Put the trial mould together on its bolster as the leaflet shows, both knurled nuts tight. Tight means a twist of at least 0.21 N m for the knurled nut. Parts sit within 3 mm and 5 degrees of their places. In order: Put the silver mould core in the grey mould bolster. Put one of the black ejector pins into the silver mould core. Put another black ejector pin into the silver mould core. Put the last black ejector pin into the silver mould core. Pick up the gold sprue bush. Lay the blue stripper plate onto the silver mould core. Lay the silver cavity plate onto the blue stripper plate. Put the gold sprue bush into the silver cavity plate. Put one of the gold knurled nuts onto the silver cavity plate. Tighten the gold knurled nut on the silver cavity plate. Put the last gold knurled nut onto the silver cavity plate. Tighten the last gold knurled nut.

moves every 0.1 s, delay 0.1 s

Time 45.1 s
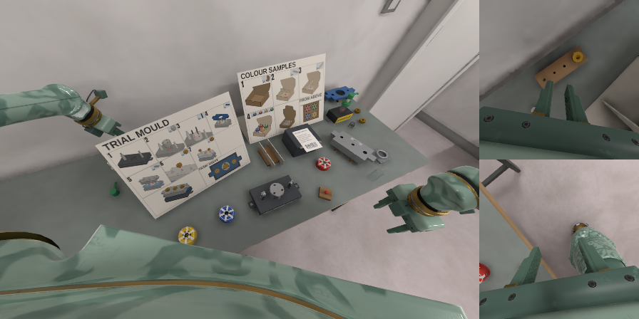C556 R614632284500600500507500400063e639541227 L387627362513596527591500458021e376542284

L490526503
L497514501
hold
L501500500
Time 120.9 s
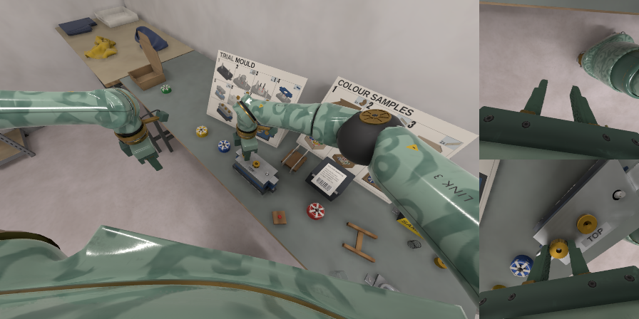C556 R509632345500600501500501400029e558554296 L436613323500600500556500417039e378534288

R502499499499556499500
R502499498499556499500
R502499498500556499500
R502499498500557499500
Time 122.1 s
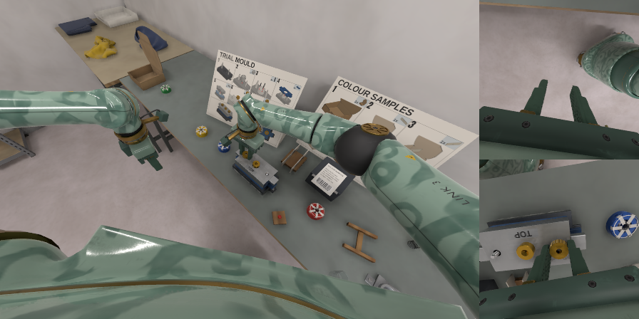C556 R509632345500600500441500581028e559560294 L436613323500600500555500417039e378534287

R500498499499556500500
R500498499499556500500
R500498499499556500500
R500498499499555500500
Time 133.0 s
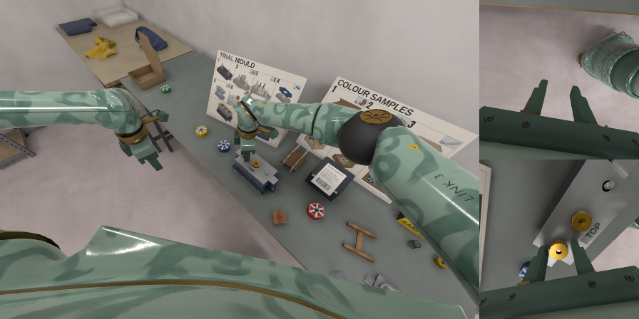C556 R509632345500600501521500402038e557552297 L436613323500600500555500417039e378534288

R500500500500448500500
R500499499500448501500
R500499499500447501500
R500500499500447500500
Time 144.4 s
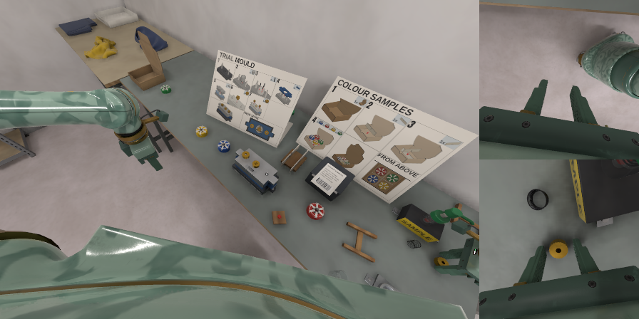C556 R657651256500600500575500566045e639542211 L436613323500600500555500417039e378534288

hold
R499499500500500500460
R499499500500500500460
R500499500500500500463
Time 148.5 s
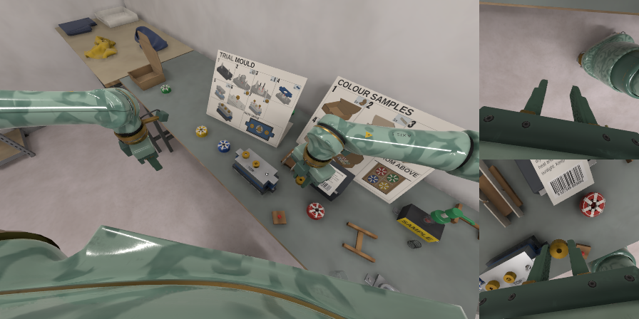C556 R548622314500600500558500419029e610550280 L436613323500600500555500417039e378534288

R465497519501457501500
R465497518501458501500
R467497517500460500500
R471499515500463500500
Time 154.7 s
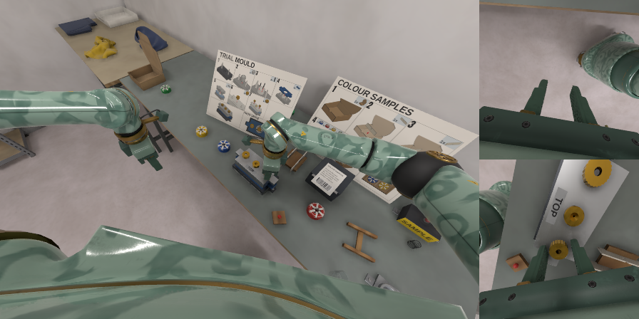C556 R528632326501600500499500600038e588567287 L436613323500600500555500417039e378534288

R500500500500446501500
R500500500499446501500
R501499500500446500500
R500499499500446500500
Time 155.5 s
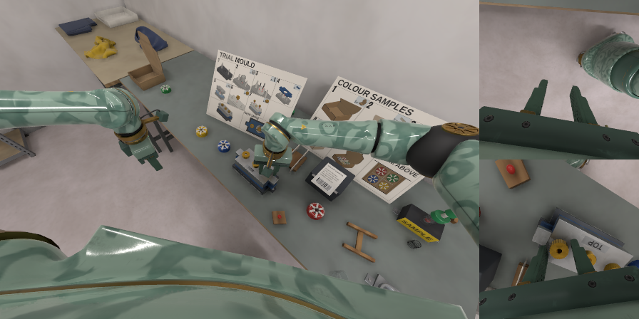C556 R528632326500600500400500492038e588554292 L436613323500600500555500417039e378534288

R500499499500446501500
R500499499500446501500
R500499500500446501500
R500499500500446500500
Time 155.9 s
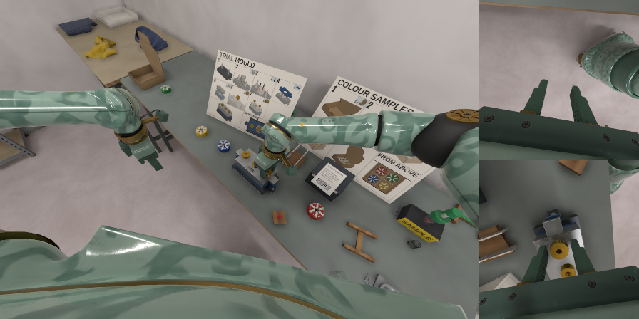C556 R528632326500600500437500422038e587549293 L436613323500600500555500417039e378534288

R500499500500447500500
R500500499500446501500
R501500499500446501500
R501499500500446500500
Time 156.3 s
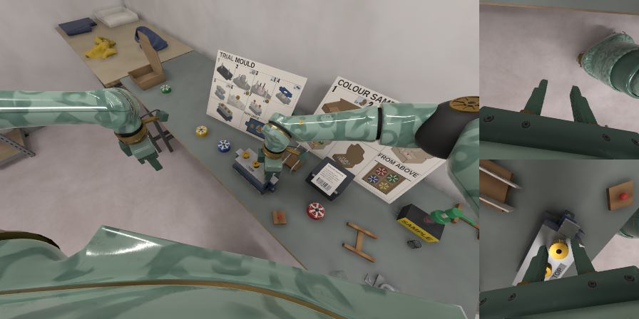C556 R528632325500600500513500401038e585545294 L436613323500600500555500417039e378534288

R500499500500446500500
R499499500500446501500
R500500499500446501500
R501500499500446500500
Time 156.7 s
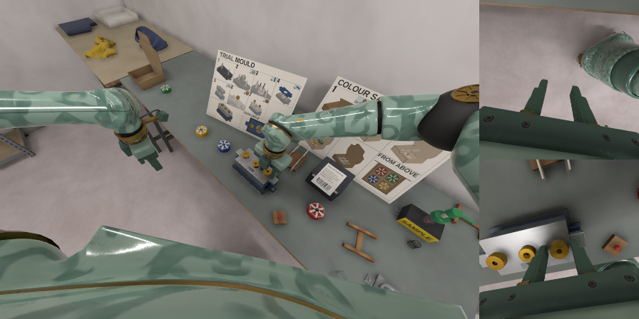C556 R528632326499600500581501442038e583541295 L436613323500600500555500417039e378534288

R500499499500446500500
R500499500500454500500
R500499500500468500500
R501499499500482500500
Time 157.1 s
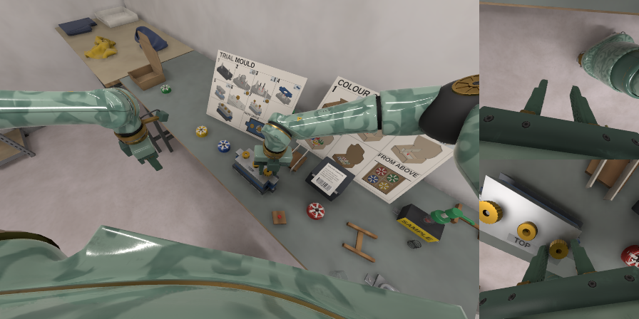C556 R528632325500600500600500504038e582538296 L436613323500600500555500417039e378534288

hold
hold
R500500500
R500500500500500500462
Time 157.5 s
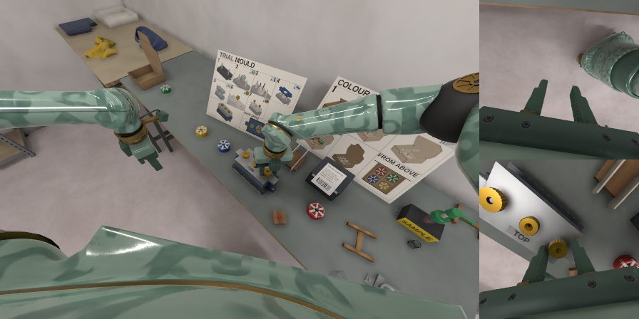C556 R528632325500600500599500510038e582538296 L436613323500600500555500417039e378534288

hold
hold
hold
R501499500500513500500
R501499500500535500500
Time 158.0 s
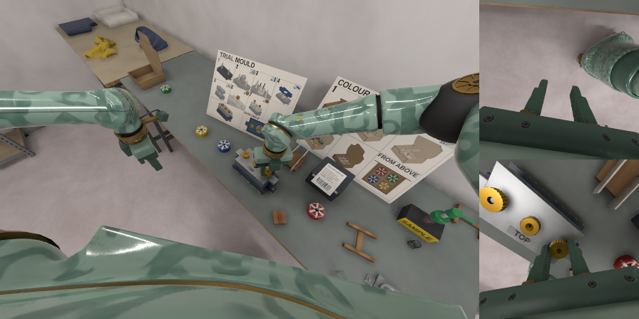C556 R528632325500600500600500508029e582538296 L436613323500600500555500417039e378534288

R501499500500550499500
R501499500500556499500
R501499500500557499500
R501499500500556499500
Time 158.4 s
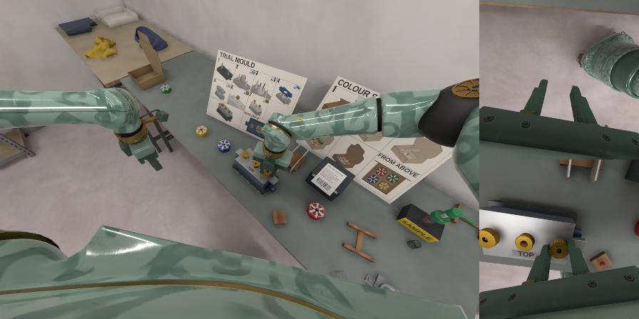C556 R528632325500600500580500439029e583541295 L436613323500600500555500417039e378534288

R501499500500556499500
R501499500500556499500e505512497
R501499500499556500500
R501499499499556500500
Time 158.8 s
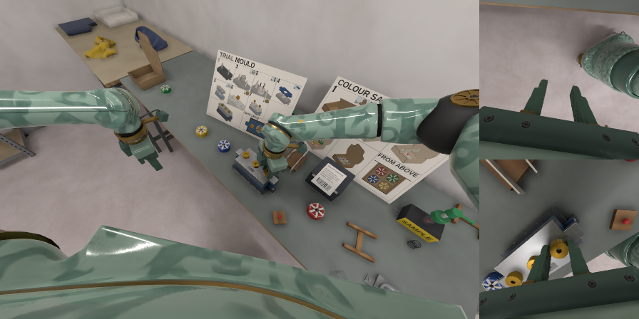C556 R528632325500600500508500400029e586546294 L436613323500600500556500417039e378534288

R501499499500556499500
R501499499500556499500
R501499499499556499500
R501499499499555500500
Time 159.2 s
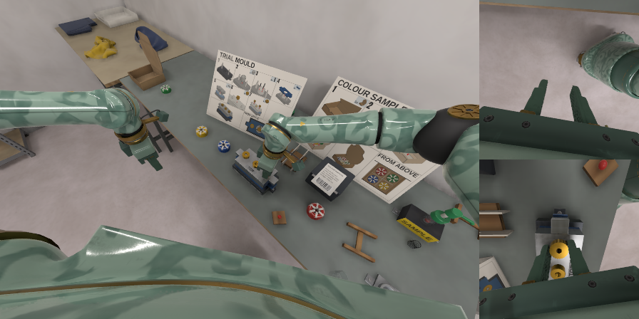C556 R528632326500600500431500427029e587550293 L436613323500600500555500417039e378534287

R501499499500555500500
R501499499500556499500
R501499499500556499500
R501499499500555500500
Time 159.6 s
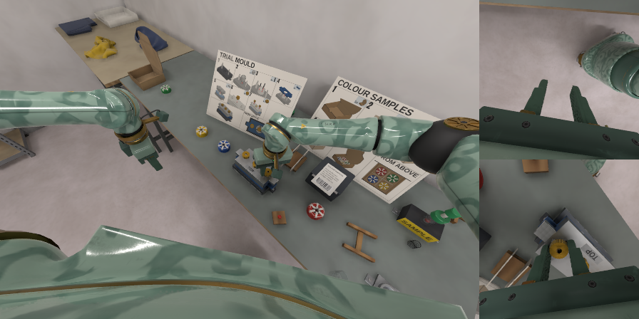C556 R528632326500600500400500502029e588556291 L436613323500600500555500417039e378534288

R501499499500555500500
R500499499500556499500
R500499499499556499500
R500499499500555500500
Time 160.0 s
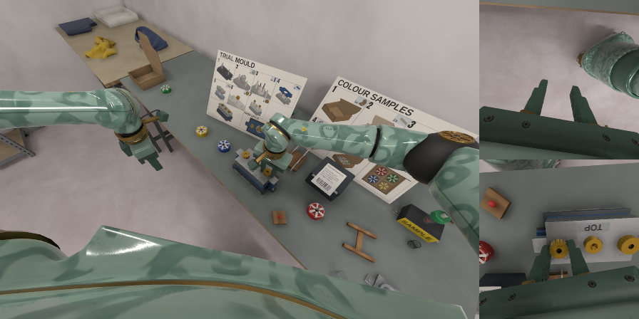C556 R528632326500600501435500576029e589561289 L436613323500600500555500417039e378534288

R500499499500555500500
R500499499500556500500
R500499500500556500500
R500499500499555500500
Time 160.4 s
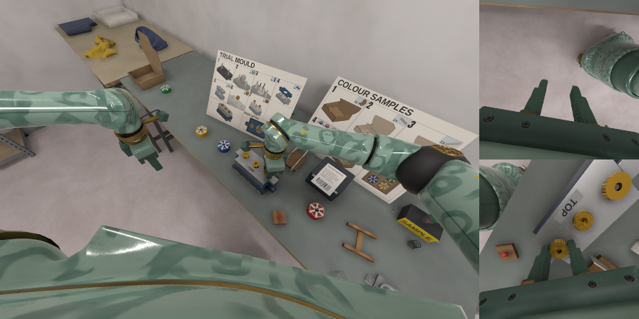C556 R528632325500600500512499599029e588568286 L436613323500600500555500417039e378534288

R500499500500543500500
R500499500500521500500
hold
hold
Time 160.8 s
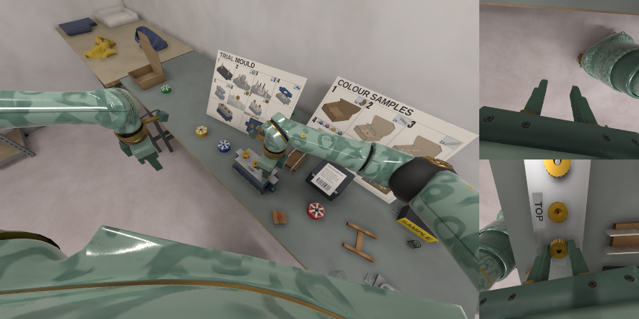C556 R528632325500600500559500581029e588571285 L436613323500600500556500417039e378534288

R500499500500499500510
R500499500500499500509
hold
hold
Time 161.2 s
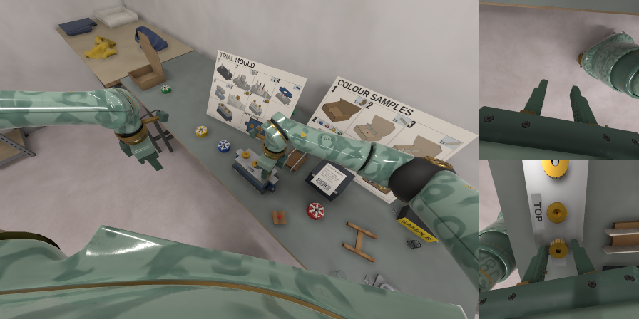C556 R528632326500600500558500581038e588571285 L436613323500600500555500417039e378534288

R500499499500496500500
R500499499500477500500
R500500499500457500500
R500500500500448501500
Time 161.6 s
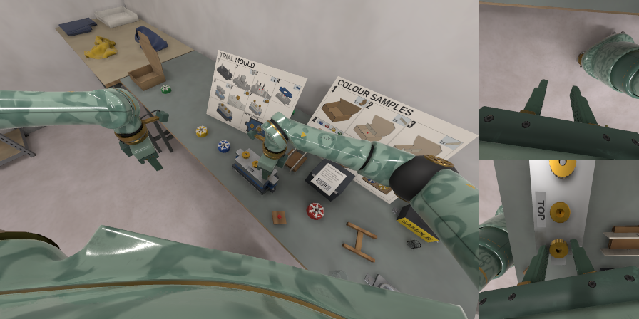C556 R528632326501600500538500593038e588568286 L436613323500600500555500417039e378534288

R500499500500446501500
R500499500500446500500
R500499500500446500500
R500499499500446501500
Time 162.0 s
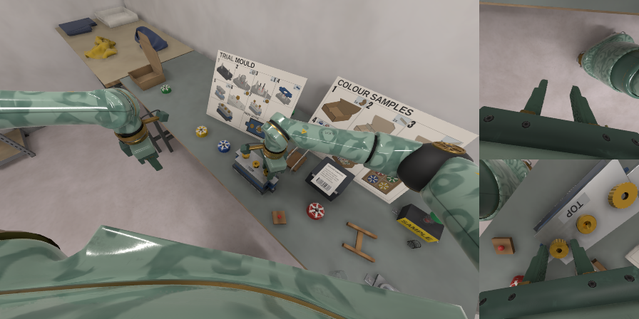C556 R528632326501600500459500591038e589562289 L436613323500600500555500417039e378534288

R500499499500446501500
R501500500500446500500
R500500500500446500500
R500499499500446500500
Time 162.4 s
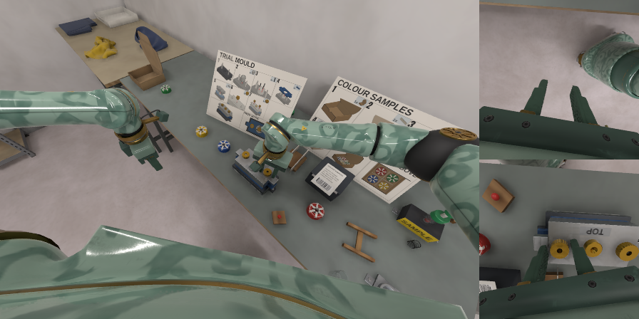C556 R528632326500600500405500532038e588556291 L436613323500600500555500417039e378534288

R500499499500446501500
R500499499500447501500
R500499500500447500500
R500499500500446500500
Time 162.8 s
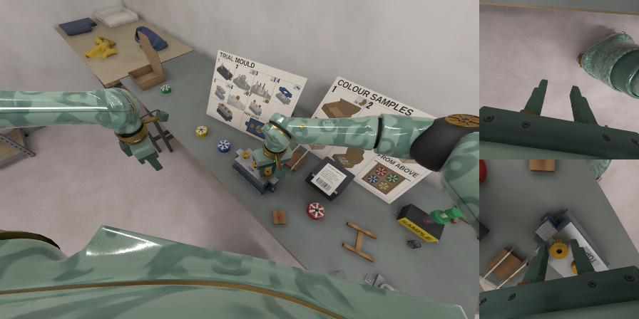C556 R528632325500600500411500454038e587550293 L436613323500600500555500417039e378534288

R500500500500446501500
R500500499500446501500
R501499499500446500500
R500499499500446500500
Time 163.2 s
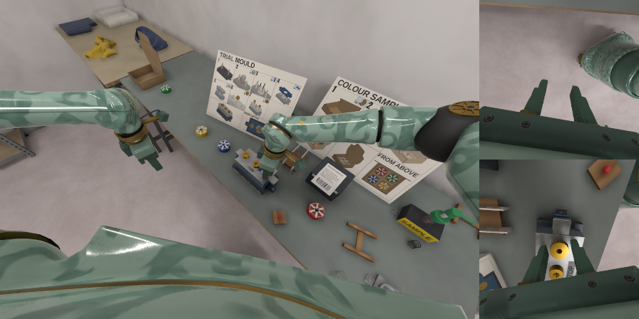C556 R528632325500600500473500404038e585546294 L436613323500600500555500417039e378534288

R500499500500446501500
R500500500500446501500
R500499500500446500500
R500499499500446500500
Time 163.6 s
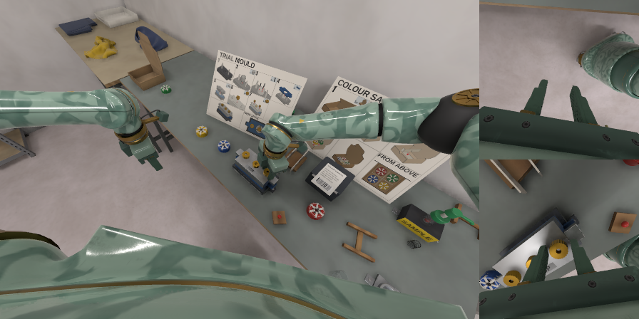C556 R528632325500600500551501414038e584542295 L436613323500600500555500417039e378534288

R500500500500446500500
R500500500500446500500
R500499500500448500500
R501499499500461500500
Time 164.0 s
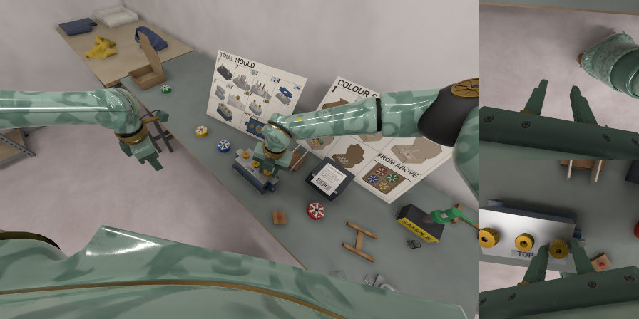C556 R528632326500600500598500478038e582538296 L436613323500600500555500417039e378534288

R501501499499476500500
R500501499499488500500
hold
hold
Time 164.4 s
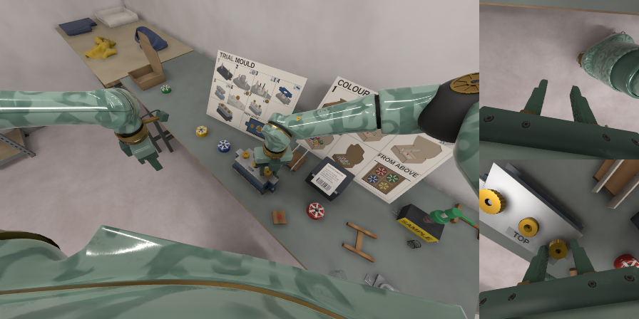C556 R528632325500600499599500510038e581538296 L436613323500600500555500417039e378534288

R500499500500500500462
hold
hold
hold
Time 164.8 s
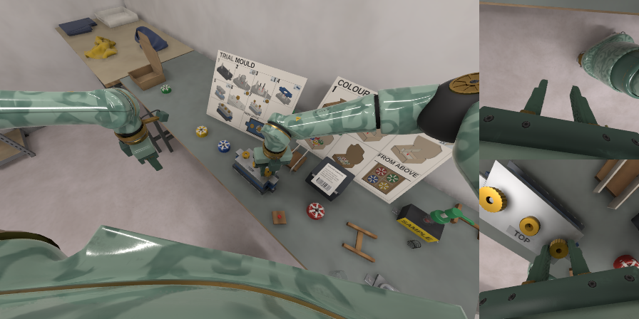C556 R528632325500600499599500511029e581538296 L436613323500600500555500417039e378534288

R501499500501504500500
R501499500501524500500
R501499500500545500500
R501499500500554500500
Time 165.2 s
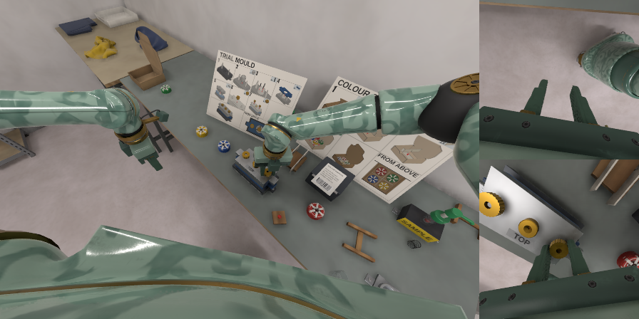C556 R528632325500600500599500487029e582539296 L436613323500600500555500417039e378534288

R501499500500556499500e506510498
R501499500500556499500
R501499500500556499500
R501499500500556499500
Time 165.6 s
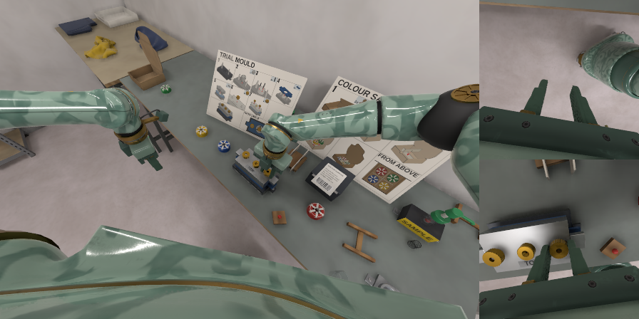C556 R528632325500600500557500418029e584543295 L436613323500600500555500417039e378534287

R502499499500556499500
R502499499499556499500
R502499499499556499500
R502499499500556499500
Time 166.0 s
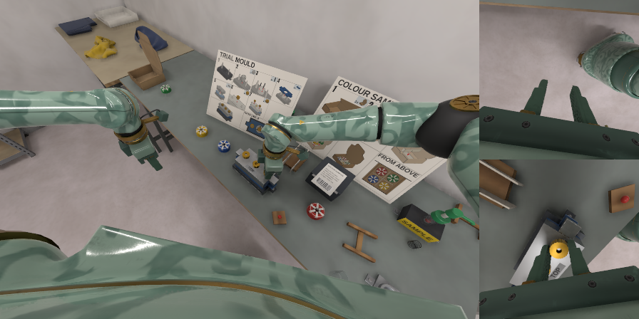C556 R528632325500600500477500403029e586547294 L436613323500600500556500417039e378534287

R502499499500556500500
R501499499500556500500
R501499499499556499500
R501499499499556499500
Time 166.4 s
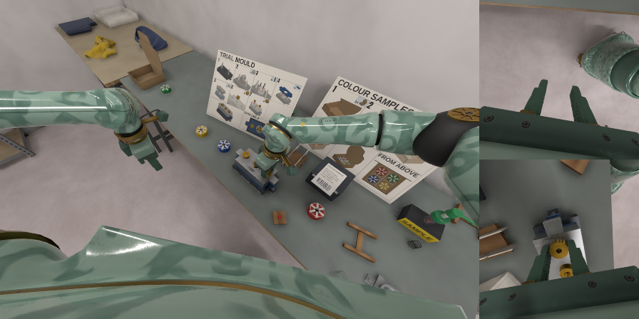C556 R528632326500600501412500452029e587552292 L436613323500600500555500417039e378534287

R501499499500555499500
R501499499500555499500
R501499499500556499500
R501499499500556499500
